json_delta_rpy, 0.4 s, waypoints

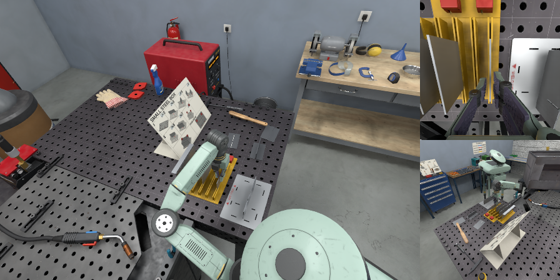R 595 -270 94, 0 0 -100, -94 -34 0, 14. Base. Camera 157 178 1001, 50 -47 -72, -73 -68 -7

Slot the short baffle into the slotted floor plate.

{"arm": {"position": {"x": 0.0, "y": 0.0, "z": -20.0}, "rotation": {"roll": -0.5, "pitch": -0.1, "yaw": 0.0}, "grip": 0.00}, "base": {"forward": 0.1, "left": 0.3, "turn_left": 0.0}}
